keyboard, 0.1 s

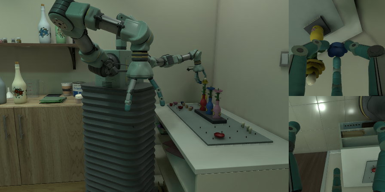R -16 171 774, 0 100 0, 47 0 88, 142, tips 0 -82 147, 71 41 147, -71 41 147. L 494 225 1926, 20 98 8, -15 -5 99, 35, tips 0 25 146, 22 -12 146, -23 -13 146. Base. Camera 451, 0 19 98, 100 -1 0

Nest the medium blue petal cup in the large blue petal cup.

L> r11 s5 e1 x15
